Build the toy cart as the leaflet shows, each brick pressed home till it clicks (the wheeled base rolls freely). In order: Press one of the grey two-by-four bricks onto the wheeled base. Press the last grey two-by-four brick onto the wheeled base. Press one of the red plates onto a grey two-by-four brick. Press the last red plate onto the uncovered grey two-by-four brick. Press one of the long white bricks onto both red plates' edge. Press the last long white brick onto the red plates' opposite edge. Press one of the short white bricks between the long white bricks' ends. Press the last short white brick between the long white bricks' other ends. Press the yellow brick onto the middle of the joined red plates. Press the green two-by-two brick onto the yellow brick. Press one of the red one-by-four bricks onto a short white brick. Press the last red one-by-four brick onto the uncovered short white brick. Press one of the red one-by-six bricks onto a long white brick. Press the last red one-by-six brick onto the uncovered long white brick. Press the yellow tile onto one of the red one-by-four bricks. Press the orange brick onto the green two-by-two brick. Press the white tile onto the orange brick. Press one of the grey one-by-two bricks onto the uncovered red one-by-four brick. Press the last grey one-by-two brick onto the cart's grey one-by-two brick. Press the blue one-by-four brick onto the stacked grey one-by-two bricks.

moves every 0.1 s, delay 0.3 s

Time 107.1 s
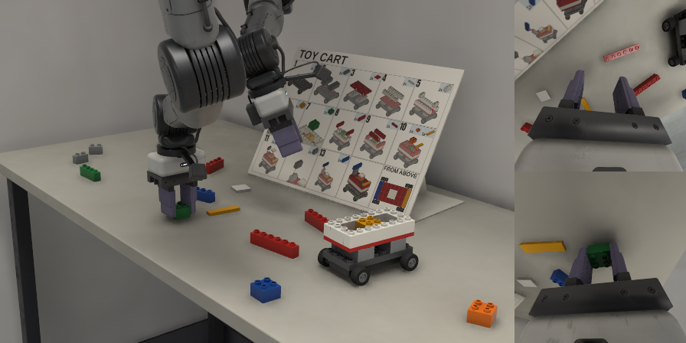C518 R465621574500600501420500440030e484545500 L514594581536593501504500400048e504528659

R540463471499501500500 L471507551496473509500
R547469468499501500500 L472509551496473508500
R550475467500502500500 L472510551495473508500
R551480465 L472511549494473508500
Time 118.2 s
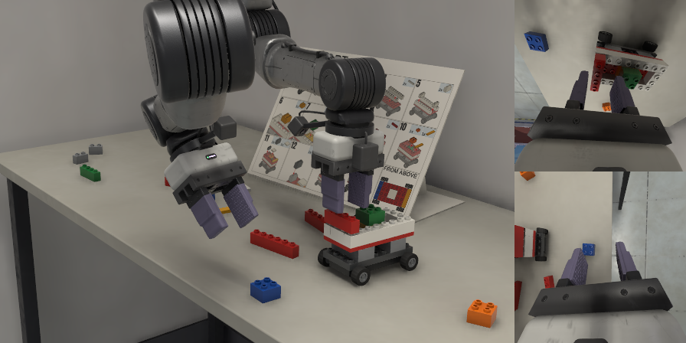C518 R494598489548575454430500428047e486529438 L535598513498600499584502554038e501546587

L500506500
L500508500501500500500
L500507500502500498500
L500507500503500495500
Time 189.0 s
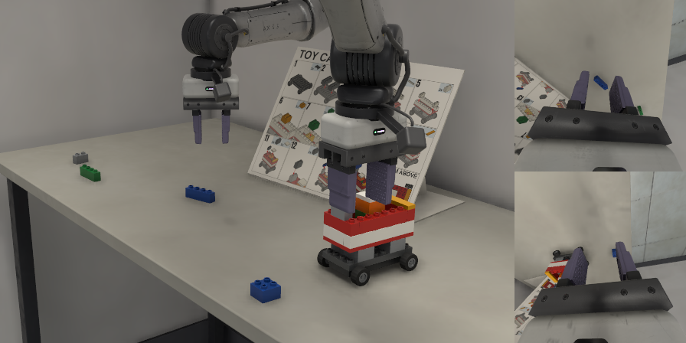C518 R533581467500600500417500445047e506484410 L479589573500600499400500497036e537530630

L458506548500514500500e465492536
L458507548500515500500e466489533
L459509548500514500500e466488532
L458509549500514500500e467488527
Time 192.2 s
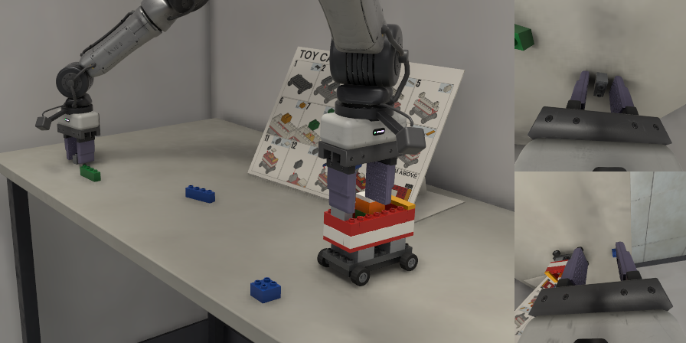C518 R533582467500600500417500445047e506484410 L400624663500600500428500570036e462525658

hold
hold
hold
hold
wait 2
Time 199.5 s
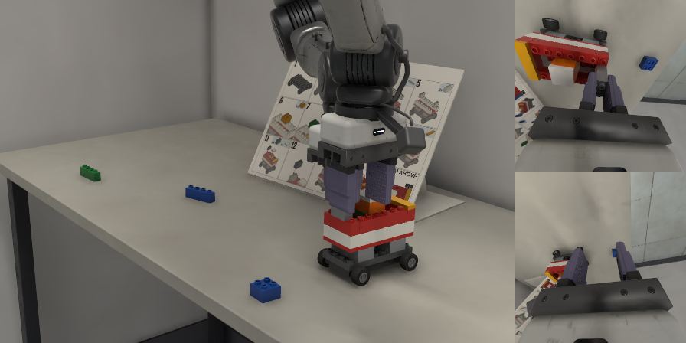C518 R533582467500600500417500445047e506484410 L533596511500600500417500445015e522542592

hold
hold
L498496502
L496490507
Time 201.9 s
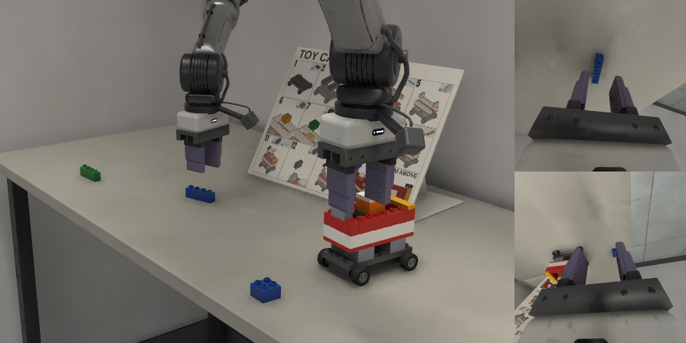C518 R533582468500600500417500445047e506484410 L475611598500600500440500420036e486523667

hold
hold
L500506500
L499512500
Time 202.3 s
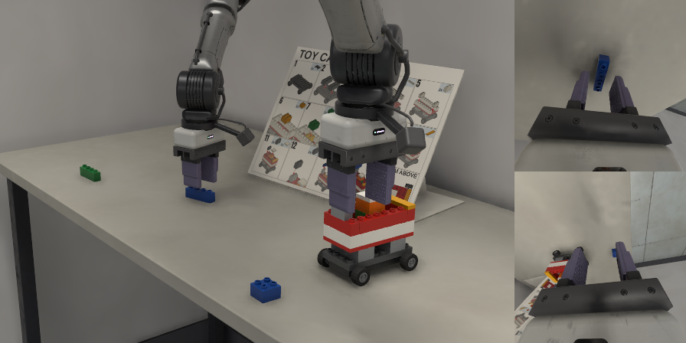C518 R533582467500600500417500445047e506484410 L474618600500600500440500420036e485524665

L499512500
L500510500
L500508500
L500506500
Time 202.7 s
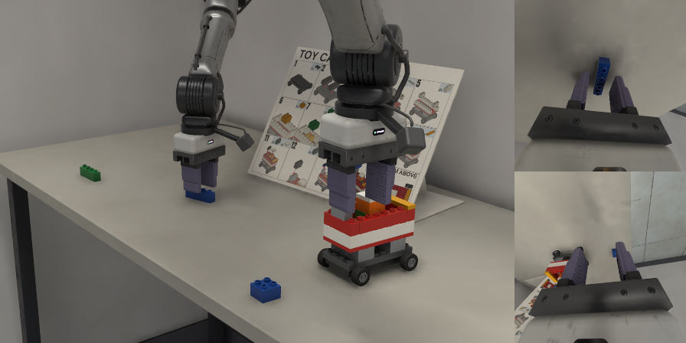C518 R533582467500600500417500445047e506484410 L473621600500600500440500420036e485525664

L500503500
hold
hold
L500500500500500500464
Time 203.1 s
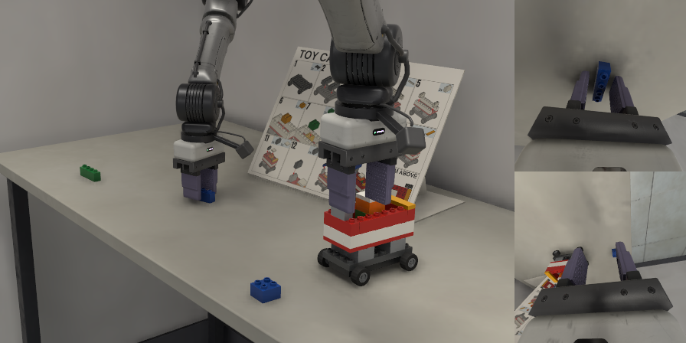C518 R533582467500600500417500445047e506484410 L473624600500600500440500420036e485526663

hold
hold
hold
hold
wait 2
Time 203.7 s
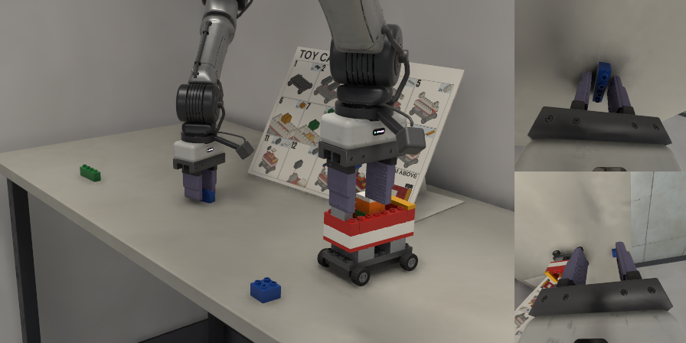C518 R533582467500600500417500445047e506484410 L473624600500600500440500420020e485527662

hold
L500499500
L500491500
L501480498
L507466490500501500500e501492509
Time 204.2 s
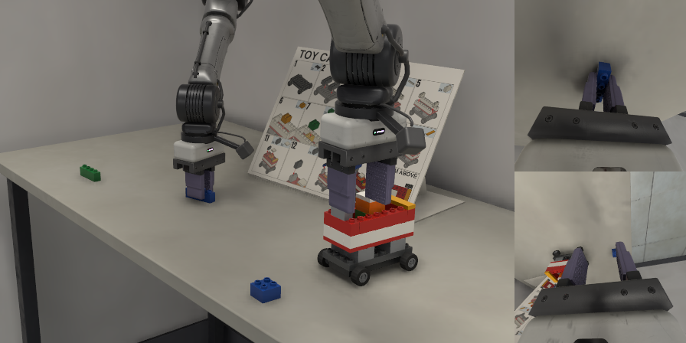C518 R533582467500600500417500445047e506484410 L473624600500600500440500420015e485527663

L513455480500503500500
L521453469500505500500
L526458461500506500500
L530464454500506500500
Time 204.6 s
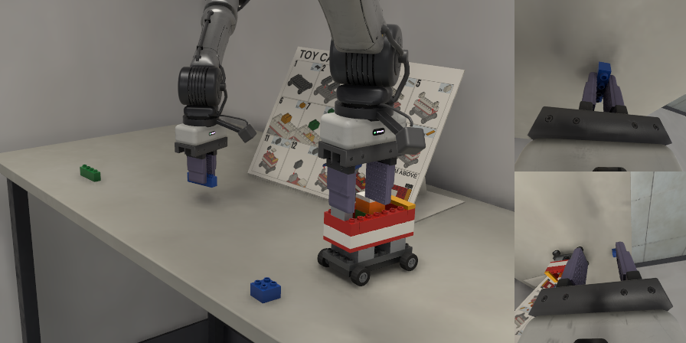C518 R533582468500600500417500445047e506484410 L475613597500600500439500421015e485524665

L531468452500506500500
L533472450500506500500
L534476449500506500500
L534479448500506500500e522523451
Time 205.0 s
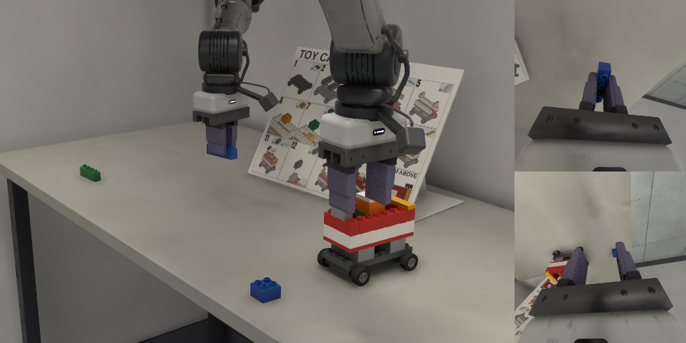C518 R533582468500600500417500445047e506484410 L487595580500600500432500426015e491528661

L535481448500506500500e523520448
L535483448500506500500e525516446
L535486447500506500500e527511445
L535489447500507500500e528506444
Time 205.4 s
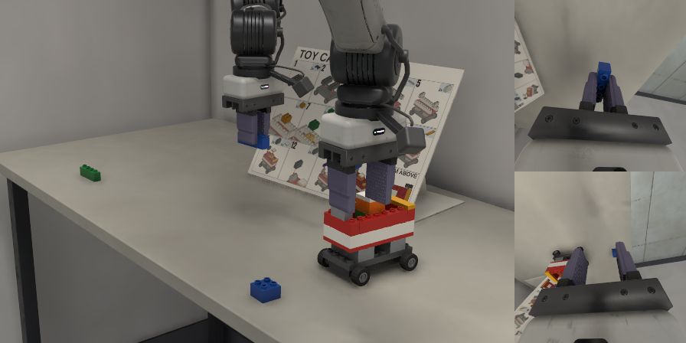C518 R533582467500600500417500445047e506484410 L503584555500600500425500434015e503541636

L536491447500506499500e528502445
L536495446500505500500e537494447
L535499448499505500500e537489450
L531507456
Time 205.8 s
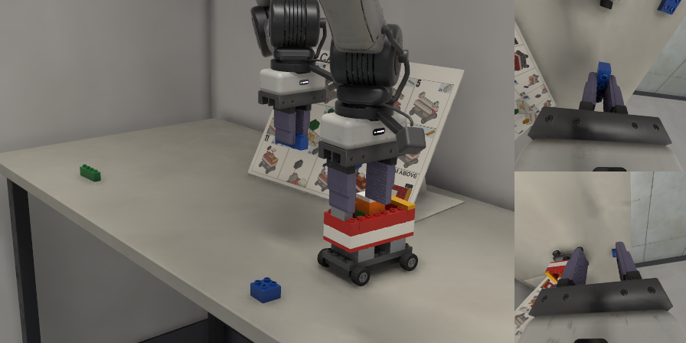C518 R533582467500600500417500445047e506484410 L517579535500600501420500441015e512544618

L521515467
L510518483500500500500
L504516495
L501510501
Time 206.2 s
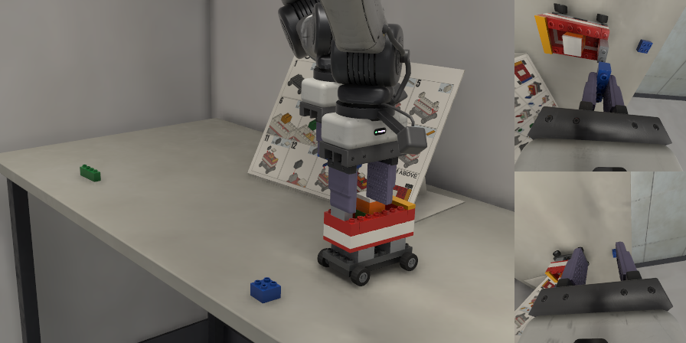C518 R533581467500600500417500445047e506484410 L531581514500600500417500445015e525540597

hold
hold
hold
L499503500
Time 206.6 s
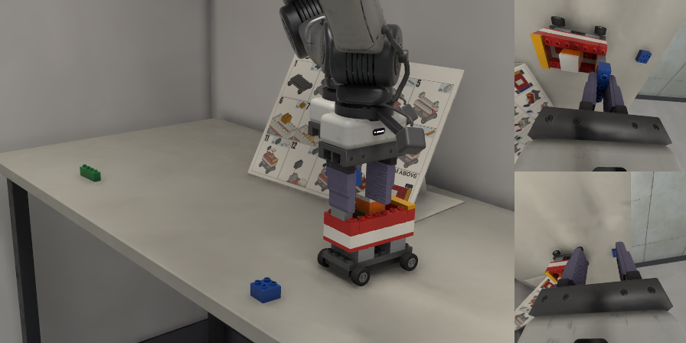C518 R533582468500600500417500445047e506484410 L533586511500600500416500445015e526540592

L499507500499500500500
L500508500
L500507501
L500506500
L500505500
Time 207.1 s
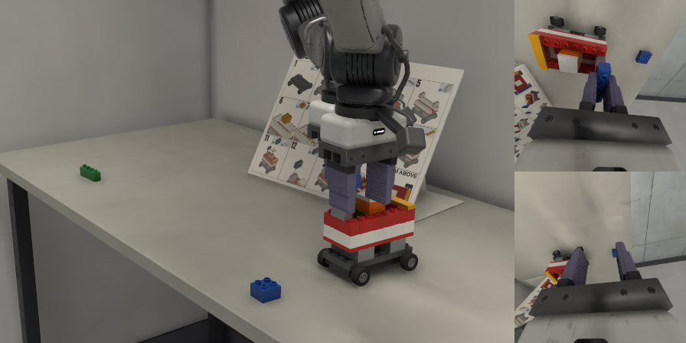C518 R533582467500600500417500445047e506484410 L532587511500600500416500445015e526540592

L500503500
hold
hold
L500501500
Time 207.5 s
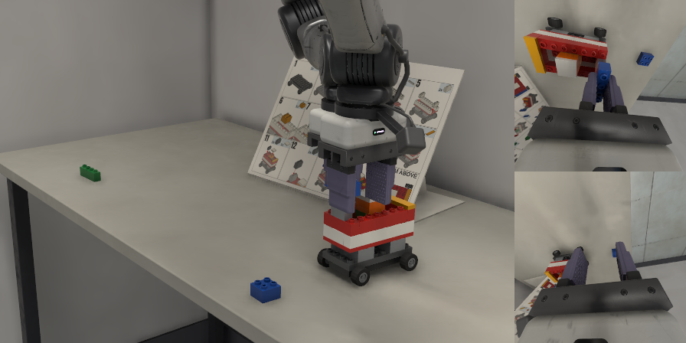C518 R533582467500600500417500445047e506484410 L533590511500600500416499445015e525540592

L500500500
hold
hold
L500503500
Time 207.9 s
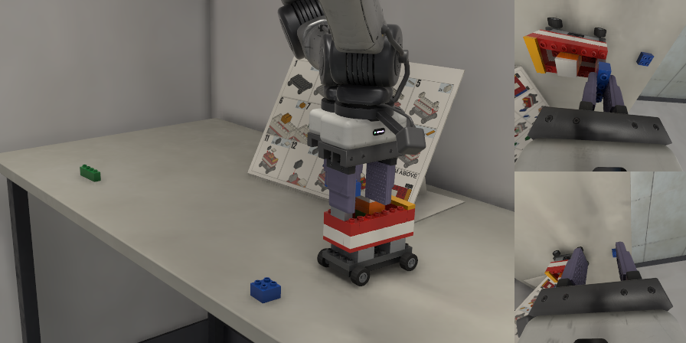C518 R533582467500600500417500445047e506484410 L533590511500600500416499445015e525540592

L500505500
L500506500
hold
hold
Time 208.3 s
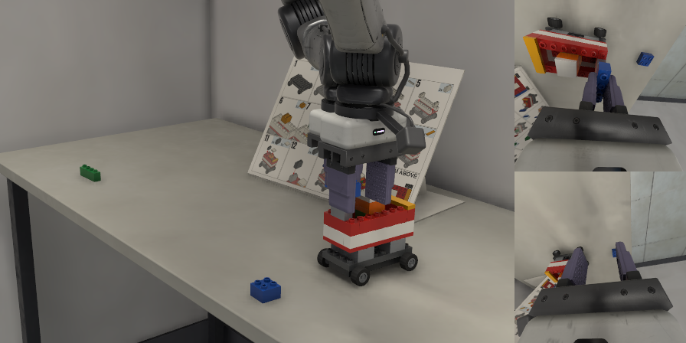C518 R533582468500600500417500445047e506484410 L533590511500600500417500445015e525540592

hold
L500502501
L500501501
hold
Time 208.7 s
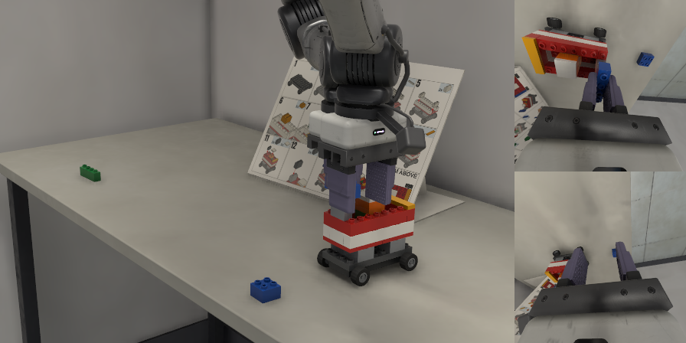C518 R533582468500600500417500445047e506484410 L533591511500600500417499445015e525540592

hold
hold
L500500500500500500517
hold
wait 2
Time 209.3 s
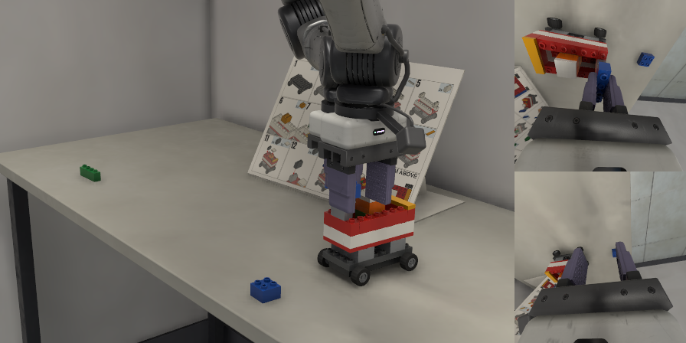C518 R533582467500600500417500445047e506484410 L533591511500600500416500445015e525540593

hold
hold
hold
hold
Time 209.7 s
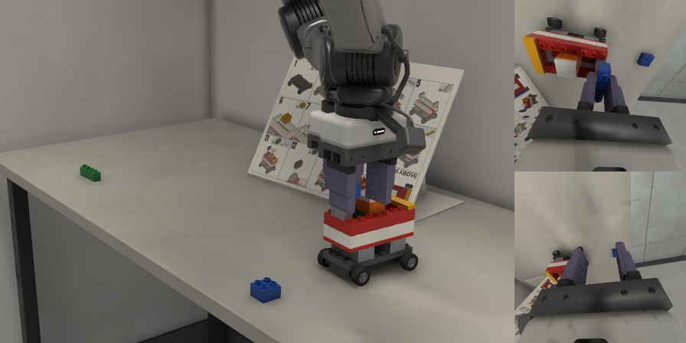C518 R533582467500600500417500445047e506484410 L533591511500600500416500445027e525540593

L500497500
L499490501
L497482507
L490476523
L485475539e495504537
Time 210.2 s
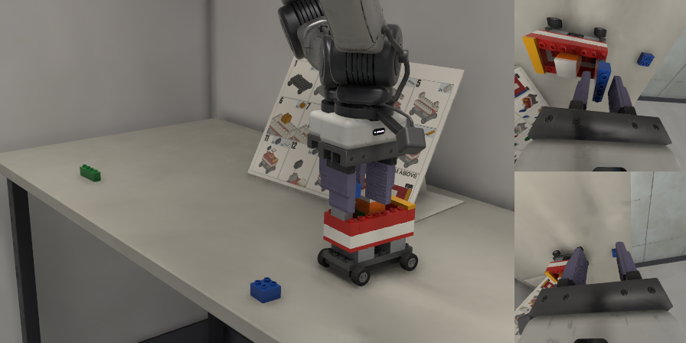C518 R533582467500600500417500445047e506484410 L533590511500600500416499445032e526540593

L486481551e498501548
L493487556e510492555
L504492559501500500500
L515497557
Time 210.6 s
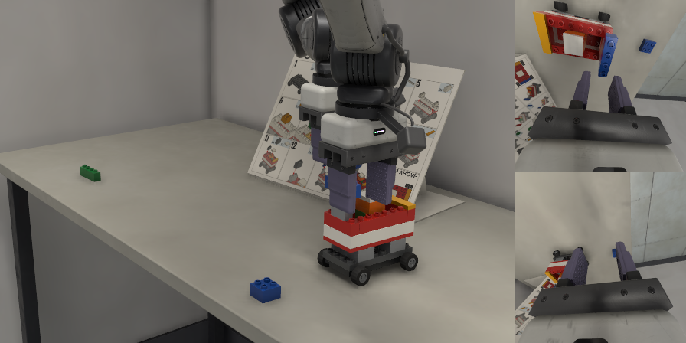C518 R533582467500600500417500445047e506484410 L529581520500600499417500445032e525541602

L523501554
L529504547
L531507536
L526510524e503488521
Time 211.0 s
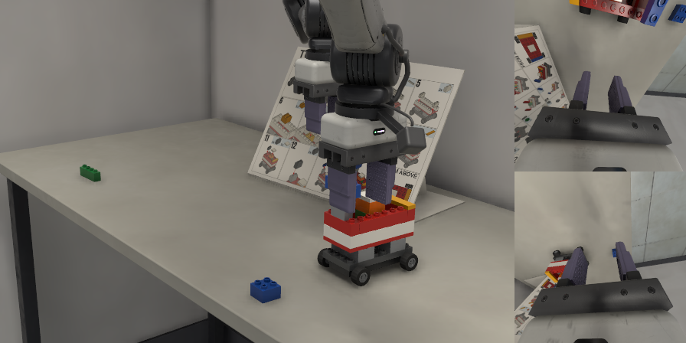C518 R533582468500600500417500445047e506484410 L530577544500600500416500445032e529536626

L517510513e500495511
L508509506
L503505502
L501501501
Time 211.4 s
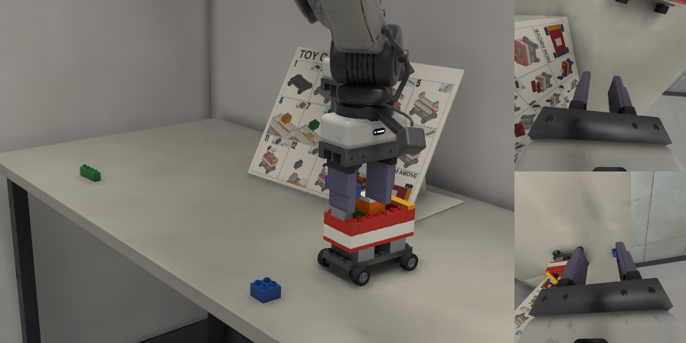C518 R533582468500600500417500445047e506484410 L542579561500600500417500445032e532528642

hold
hold
hold
hold
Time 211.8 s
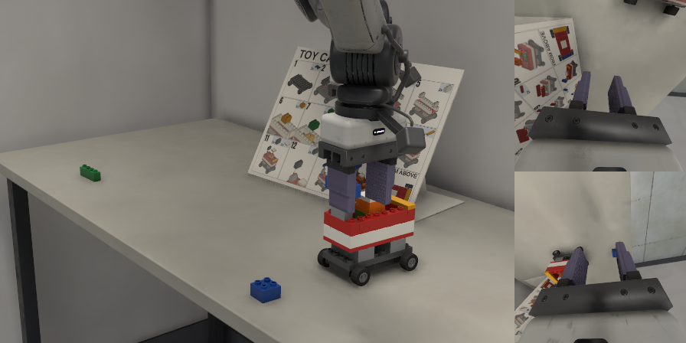C518 R533582467500600500417500445047e506484410 L545582562500600500417500445032e532528643

hold
hold
hold
hold
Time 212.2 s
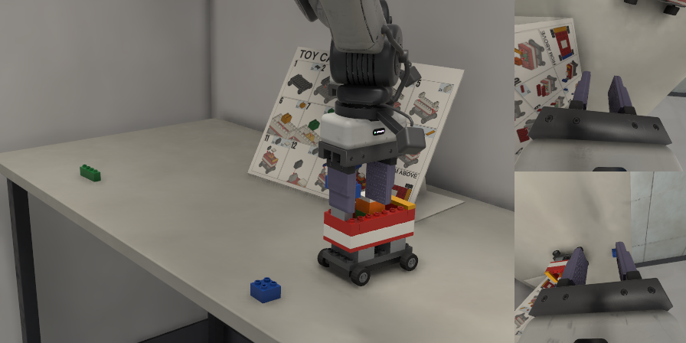C518 R533582467500600500417500445047e506484410 L545582562500600500417500445032e532528643

hold
hold
hold
hold
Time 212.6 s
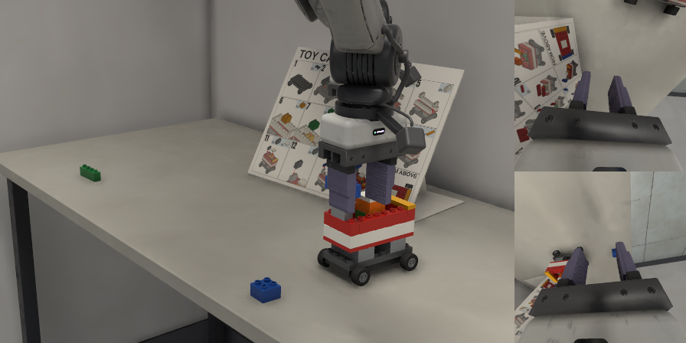C518 R533582467500600500417500445047e506484410 L545582562500600500417500445032e532528643

done
